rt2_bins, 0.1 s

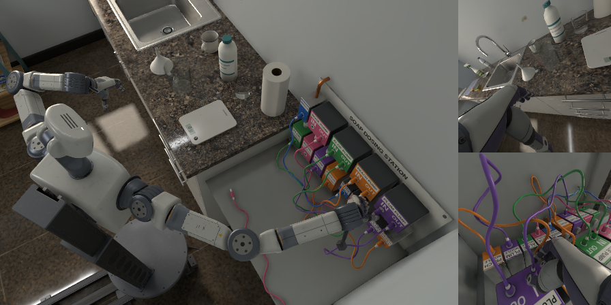R 408 -897 225, 44 -78 -45, 40 61 -68, 11, tips 15 28 124, 15 65 125, 6 44 74, -10 40 67, -22 39 60. L 402 198 271, 0 0 -100, -100 0 0, 96, tips 15 12 123, 21 -106 124, 4 -106 125, -13 -107 122, -28 -104 102. Base. Camera -152 -688 1375, 42 26 -87, 47 -88 -4

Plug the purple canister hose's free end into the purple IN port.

0 128 129 128 127 128 129 244 128 130 128 128 126 128 128 128 128 128 128 128 128 128 128 128 128 128 128 128 128 0 128 128 128 128 128 128 128 128 128 128 128 128 128 128 128 128 128 128
